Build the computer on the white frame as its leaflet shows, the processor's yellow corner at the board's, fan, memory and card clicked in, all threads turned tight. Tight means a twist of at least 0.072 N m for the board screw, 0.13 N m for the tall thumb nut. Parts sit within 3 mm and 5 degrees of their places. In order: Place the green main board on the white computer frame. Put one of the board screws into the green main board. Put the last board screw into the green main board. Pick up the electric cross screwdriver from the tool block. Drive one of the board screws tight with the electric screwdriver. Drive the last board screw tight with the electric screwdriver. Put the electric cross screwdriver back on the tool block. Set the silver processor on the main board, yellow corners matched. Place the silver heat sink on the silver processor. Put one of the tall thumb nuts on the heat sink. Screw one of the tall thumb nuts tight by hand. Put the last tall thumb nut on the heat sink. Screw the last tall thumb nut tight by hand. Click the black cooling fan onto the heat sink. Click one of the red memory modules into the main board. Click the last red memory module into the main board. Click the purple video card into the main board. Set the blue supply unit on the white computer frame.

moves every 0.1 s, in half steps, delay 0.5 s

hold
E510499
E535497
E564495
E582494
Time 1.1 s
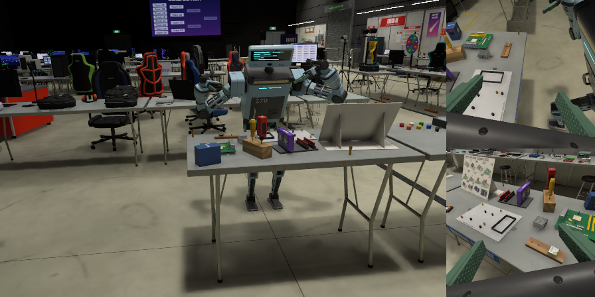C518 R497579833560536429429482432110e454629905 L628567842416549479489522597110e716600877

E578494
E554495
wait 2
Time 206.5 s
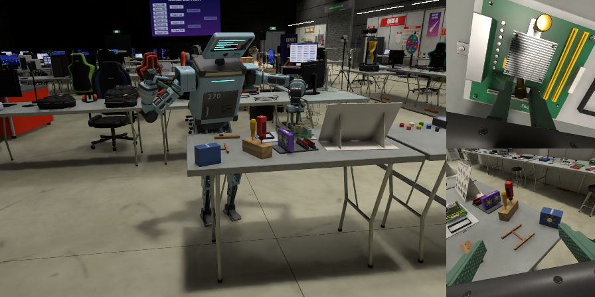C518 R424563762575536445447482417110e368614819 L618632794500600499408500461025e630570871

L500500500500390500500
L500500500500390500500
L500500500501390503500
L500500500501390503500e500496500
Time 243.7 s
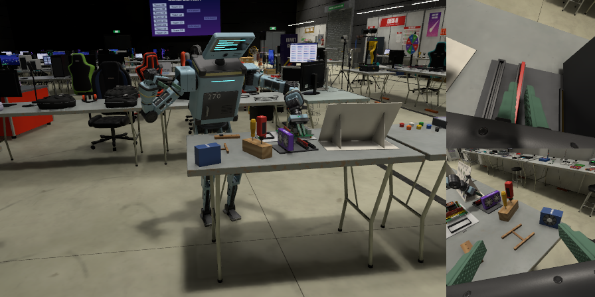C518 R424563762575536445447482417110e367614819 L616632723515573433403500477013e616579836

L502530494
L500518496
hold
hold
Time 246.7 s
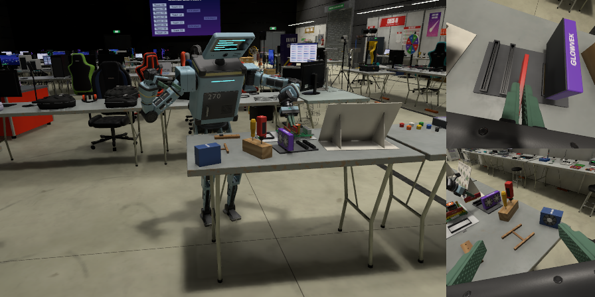C518 R424563762575536445447482417110e367614819 L603623746513573433402500481006e626575854

L502532575500504500500
L504540548
L504540524502502501500
L502530508
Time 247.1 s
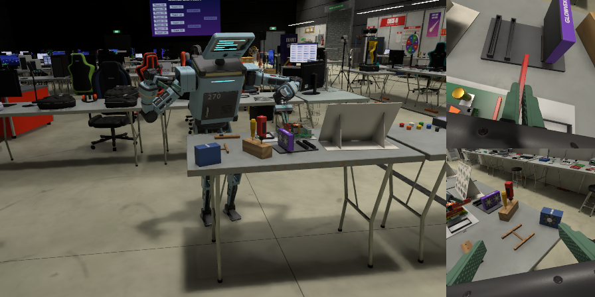C518 R424563762575536445447482417110e367614819 L598625771510573432401500485006e630573873

L503514502
hold
hold
hold
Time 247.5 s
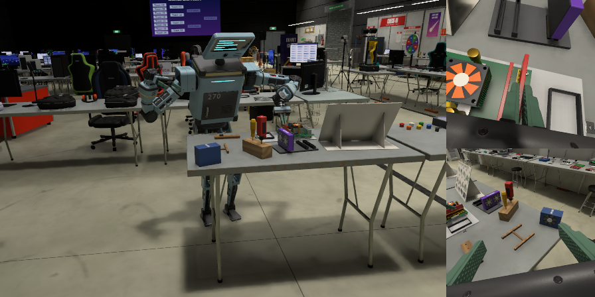C518 R424563762575536445447482417110e367614819 L599633780509573432401500487006e630573883

L499504497
L499508497501498498500
L500508500
L500508500
L501508498
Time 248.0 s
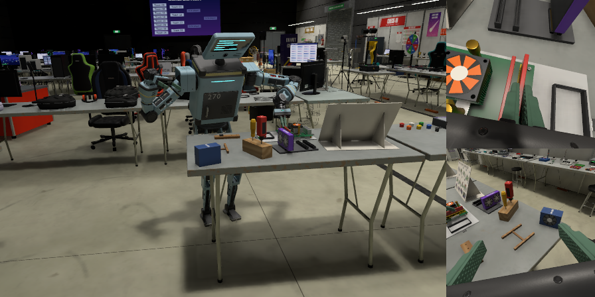C518 R424563762575536445447482417110e367614819 L599634780509573432401500487006e630574883

L499508497
L499506497
L500506500
L501504503
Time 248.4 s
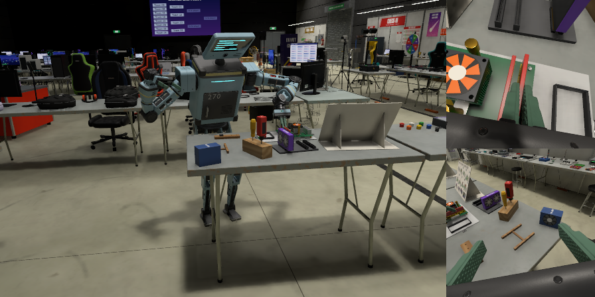C518 R424563762575536445447482417110e367614819 L599635780510573433401501487006e630575882

L500506504
hold
L499502502
L500504500
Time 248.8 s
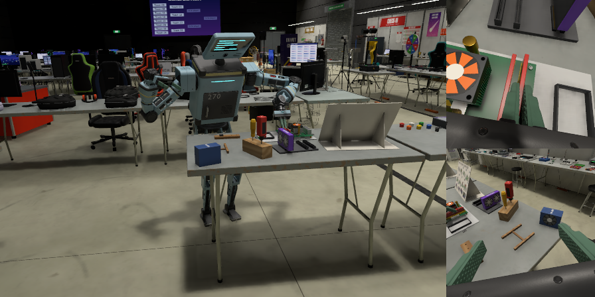C518 R424563762575536444447482417110e367614819 L599637780510573432401501487006e630575882

L500506500
L500512500
L500518500e500500496
L500522500
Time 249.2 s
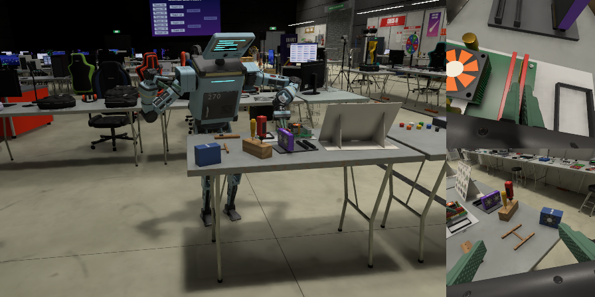C518 R424563762575536445447482417110e367614819 L599638780510573433401501487006e630576882

L501526498
hold
hold
hold
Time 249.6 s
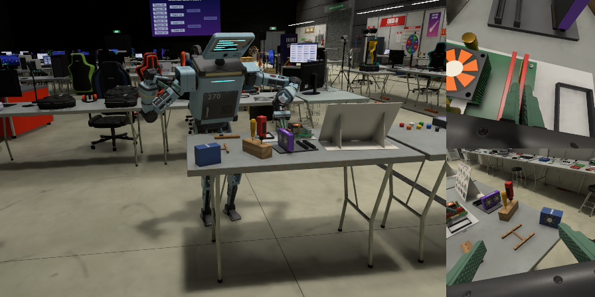C518 R424563762575536444447482417110e367614819 L599638780510572432401501487006e630576882

L500518500
L500510500
L500504500
L500498500
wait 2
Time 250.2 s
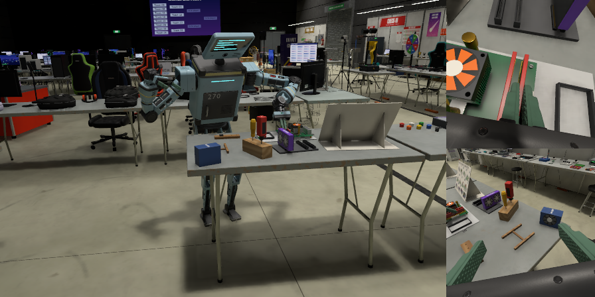C518 R424563762575536445447482417110e368614819 L599638780510572431401501487006e630576882

L500498500502500501510
L500498500502500501507
hold
hold
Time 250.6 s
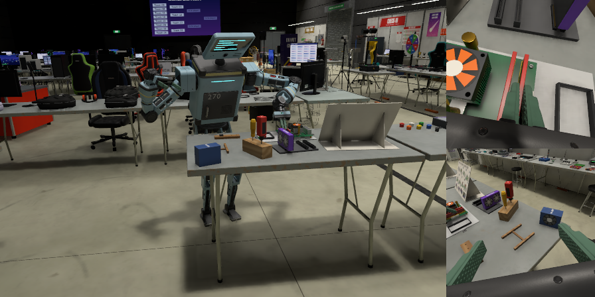C518 R424563762575536444447482417110e367614819 L599638780510573432401501487006e630575882

L502498501
L502488501
L502478501
L502470501
